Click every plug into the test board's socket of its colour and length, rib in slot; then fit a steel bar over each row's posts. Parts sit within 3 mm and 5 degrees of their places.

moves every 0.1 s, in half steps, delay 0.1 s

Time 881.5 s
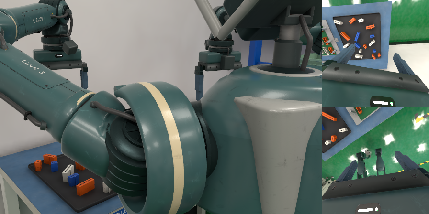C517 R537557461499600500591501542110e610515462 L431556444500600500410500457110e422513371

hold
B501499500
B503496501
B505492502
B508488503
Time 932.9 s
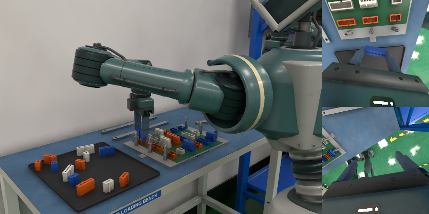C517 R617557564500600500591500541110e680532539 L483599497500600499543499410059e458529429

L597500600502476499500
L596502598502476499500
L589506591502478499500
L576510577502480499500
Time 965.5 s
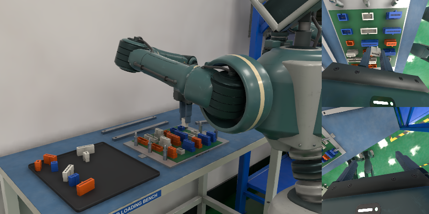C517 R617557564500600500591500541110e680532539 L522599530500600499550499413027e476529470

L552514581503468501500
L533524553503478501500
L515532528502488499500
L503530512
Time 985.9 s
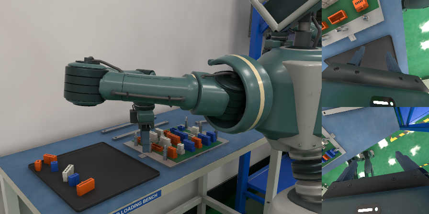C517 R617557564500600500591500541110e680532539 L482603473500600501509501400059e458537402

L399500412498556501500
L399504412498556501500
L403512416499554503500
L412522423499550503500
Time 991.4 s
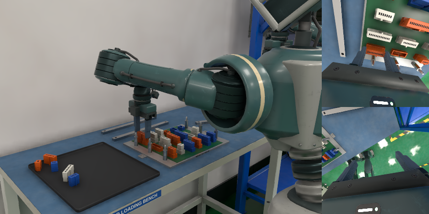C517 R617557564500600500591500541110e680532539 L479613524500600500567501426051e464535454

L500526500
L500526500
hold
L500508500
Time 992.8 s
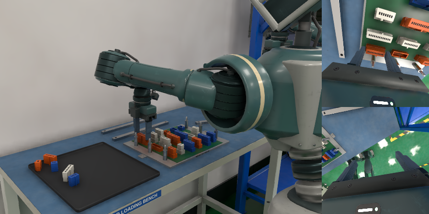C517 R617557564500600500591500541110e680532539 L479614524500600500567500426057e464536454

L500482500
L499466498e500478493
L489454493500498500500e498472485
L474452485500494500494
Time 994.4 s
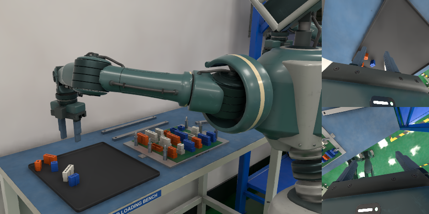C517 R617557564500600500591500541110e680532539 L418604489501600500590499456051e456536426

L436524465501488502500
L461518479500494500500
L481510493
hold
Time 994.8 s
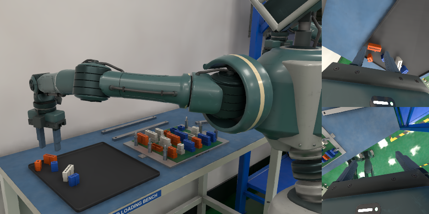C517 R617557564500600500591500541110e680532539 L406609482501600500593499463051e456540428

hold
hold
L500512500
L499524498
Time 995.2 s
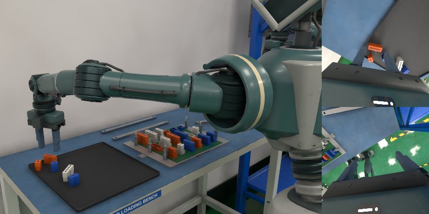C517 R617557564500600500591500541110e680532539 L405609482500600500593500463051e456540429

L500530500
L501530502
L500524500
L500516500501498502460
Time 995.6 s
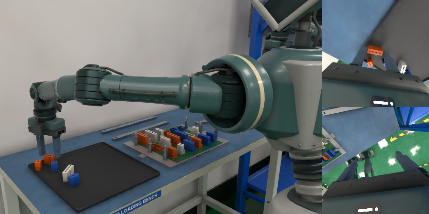C517 R617557564500600500591500541110e680532539 L406615482500600500593500463051e456543429

L500508500500498500460
L500502500500500500460
L500502500500500500490
L500498500500500500490
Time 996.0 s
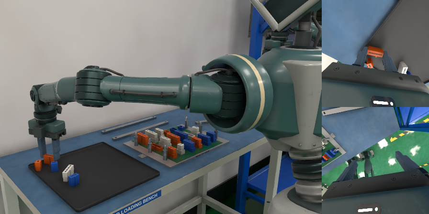C517 R617557564500600500591500541110e680532539 L405617482500600500593500463043e456544430

L500480500500500500490
L503456501
L512434504500502500500
L526424508500504500500e500458481
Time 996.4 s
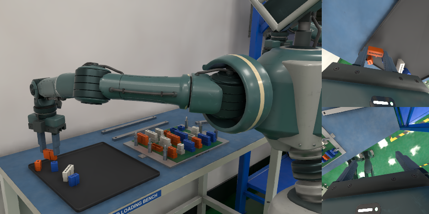C517 R617557564500600500591500541110e680532539 L406610482500600500593500463043e456541428

L560440517500510500500
L595466528499514498500
L616486536497516499500
L627496541500520500500
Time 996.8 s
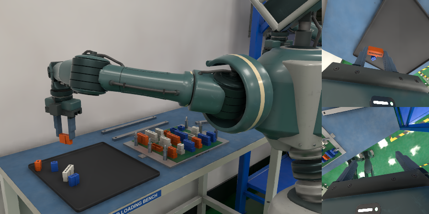C517 R617557564500600500591500541110e680532539 L422599487500600500590500456043e456534422

L632500543500520500500
L633502540499520498500e503486520
L632502543499520498500e504484533
L633500544501520497500e505486542
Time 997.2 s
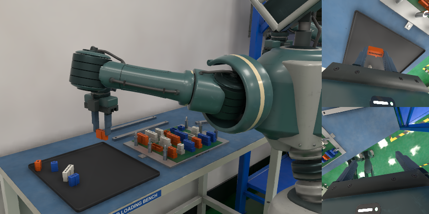C517 R617557564500600500591500541110e680532539 L450599496499600500582501443043e457532422

L632500543501520497500e508486554
L631502541499520498500e512484565
L623506539500518500500
L605512533502516499500
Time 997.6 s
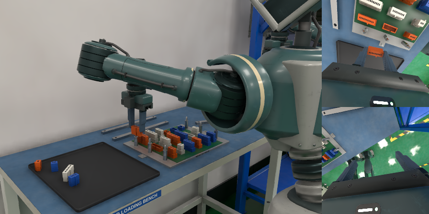C517 R617557564500600500591500541110e680532539 L479599505499600500572500431043e459528433

L570524522501510497500
L539534513501506497500
L516534507
L504526502500500500500
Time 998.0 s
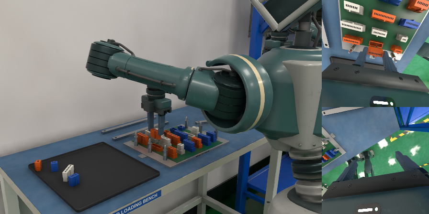C517 R617557564500600500591500541110e680532539 L493605509500600500567500426043e461529444

L499514498
hold
hold
hold
L501506502
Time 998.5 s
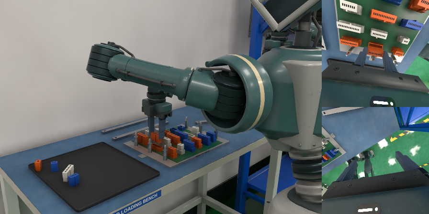C517 R617557564500600500591500541110e680532539 L493608509500600500567500426043e461531445

L501512502
L500516500
L500516500
L500516500
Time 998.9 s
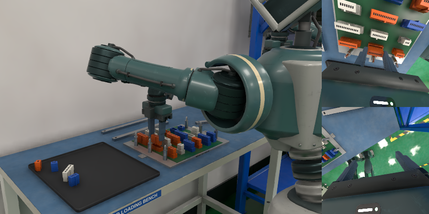C517 R617557564500600500591500541110e680532539 L493610510500600500567500426043e461532446

L500516500
L500518500
L500522500
L498526501e501504506
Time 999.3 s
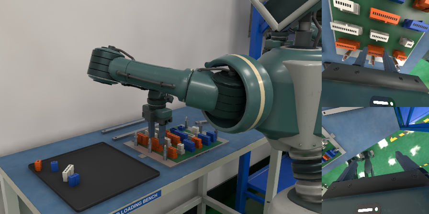C517 R617557564500600500591500541110e680532539 L493613510500600500567500426043e461533447

L498526501
L498522501
hold
L498510501
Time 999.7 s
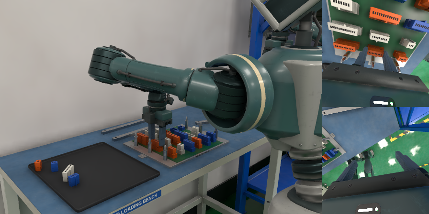C517 R617557564500600500591500541110e680532539 L493615509500600500567500426043e462533447

L500500500
L500498500
hold
hold
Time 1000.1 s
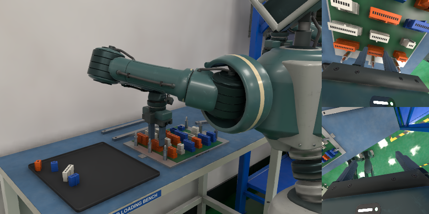C517 R617557564500600500591500541110e680532539 L493615509500600500567500426043e461533447

hold
L498498501500500500510
L498498501500500500506
hold
hold
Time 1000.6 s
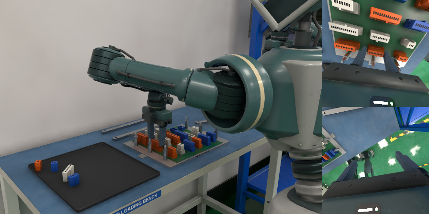C517 R617557564500600500591500541110e680532539 L493614510500600500567500426049e461533447

L502498499
L502482499
L497464499
L486454492500494500500
L472452485500488500478
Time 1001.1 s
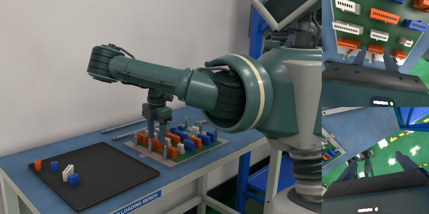C517 R617557564500600500591500541110e680532539 L493610510500600500567500426049e461531446

L442468470500476500500
L413488458500464500500
L393500449500456500500e485506422
L385500444500452500500e489508422
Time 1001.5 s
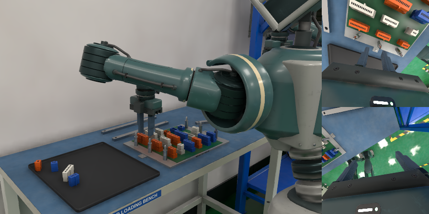C517 R617557564500600500591500541110e680532539 L481603503500600500580500439031e458530434

L384500442500452500500e493512424
L384500442498452501500
L384500442498452501500
L384500442500452500500
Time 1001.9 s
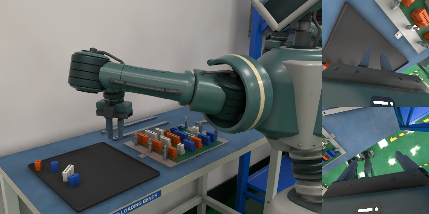C517 R617557564500600500591500541110e680532539 L455603491500600500596500472027e457532418

L384502442500452500500
L385504444500452500500
L392512447498456501500e500504496
L402522452499460503500
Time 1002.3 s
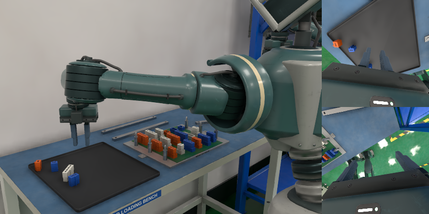C517 R617557564500600500591500541110e680532539 L430604478501600500600499509027e457536409

L428522467501470502500
L457520480500482500500
L480510494499492503500
L494504499499498503500
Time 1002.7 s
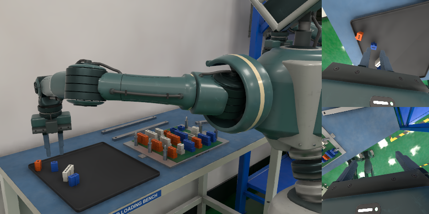C517 R617557564500600500591500541110e680532539 L414608470501600500595499532027e457537411

hold
hold
L500512500
L500524500
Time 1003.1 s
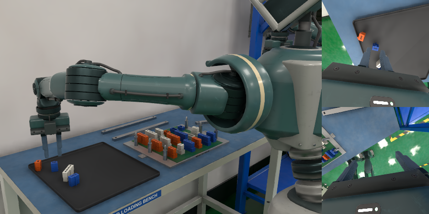C517 R617557564500600500591500541110e680532539 L413609469500600500594500533027e457538411

L500532500
L500532500
L500524500
L500516500500500500473
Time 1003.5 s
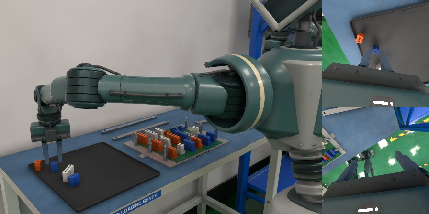C517 R617557564500600500591500541110e680532539 L413615469500600500594500533027e456539412

hold
hold
hold
L500498500
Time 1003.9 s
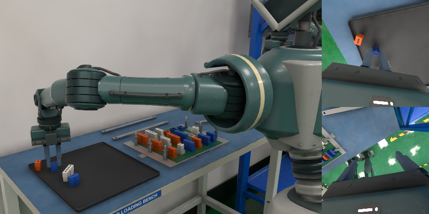C517 R617557564500600500591500541110e680532539 L413617469500600500594500533019e456540412

L500480500
L501460502500502500500
L508438505
L517428513500504500500
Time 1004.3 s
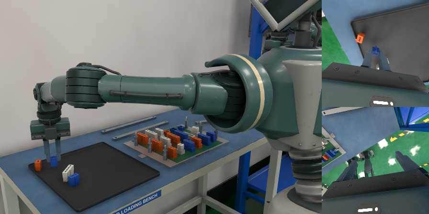C517 R617557564500600500591500541110e680532539 L413611470500600500595500532019e456539411

L540440534500512500500e502474503
L563460553499520498500
L582480572499526498500
L593494581500530500500
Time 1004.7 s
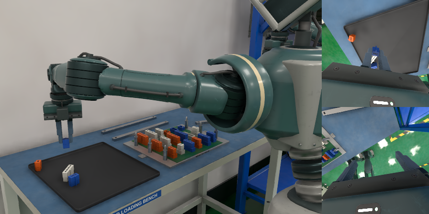C517 R617557564500600500591500541110e680532539 L424599479500600500598500522019e457534411

L599502584500532500500
L599502584500532500500e503484562
L599500584500530500500e507482571
L599500584501530497500e510488576
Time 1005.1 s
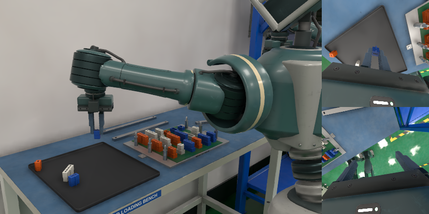C517 R617557564500600500591500541110e680532539 L445599497499600500600501497019e457531423

L598502583501530497500e515490580
L599500584502532499500e522490588
L599500584500532500500
L597500584500530500500
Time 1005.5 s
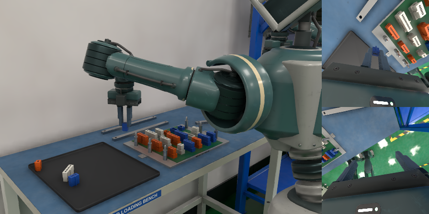C517 R617557564500600500591500541110e680532539 L467599516500600500596500474019e460528441

L597500584502530499500
L599500584502530499500
L599500584500530500500
L599500584500532500500e569506589
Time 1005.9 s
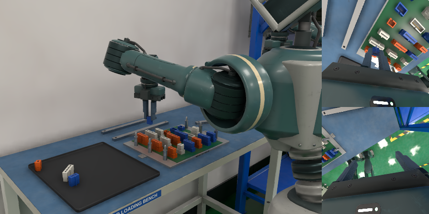C517 R617557564500600500591500541110e680532539 L489599535500600499588500452019e469529461

L598500583503532501500e576508585
L597502581503530501500e583514578
L586506574502526499500
L571514562502522499500
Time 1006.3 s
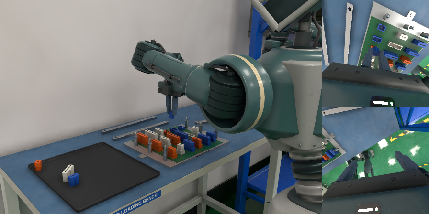C517 R617557564500600500591500541110e680532539 L510600553500600499574500433019e487532481

L544524541502514499500
L522532520501508502500
L504530507
L499524503
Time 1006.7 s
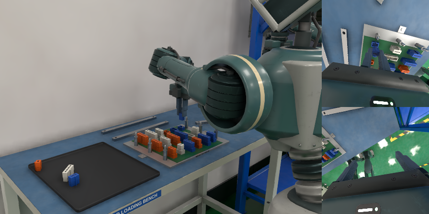C517 R617557564500600500591500541110e680532539 L519605561500600500567500426019e499537489

L498514501
hold
hold
hold
L499506498
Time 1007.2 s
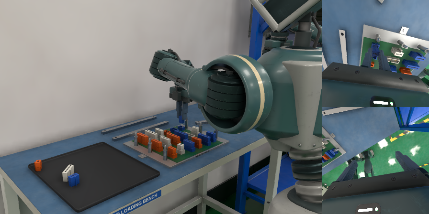C517 R617557564500600500591500541110e680532539 L519608561499600500567500426019e500539490

L499512498
L497516499
L498516501
L500516500
